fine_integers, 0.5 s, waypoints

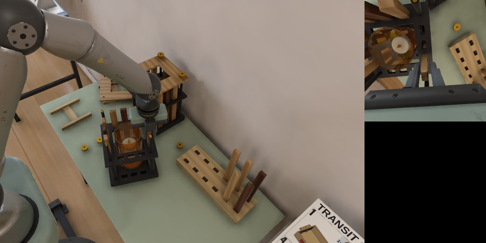R 505 34 222, 0 0 -100, 91 -41 0, 22. Base. Camera 214 -436 985, 42 46 -78, 78 -62 6
50452,3446,22205,-26320,-17086,34,2202,0,0,0

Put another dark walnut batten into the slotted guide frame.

50596,3000,28767,-26179,-17305,17,3002,-8,-55,-1
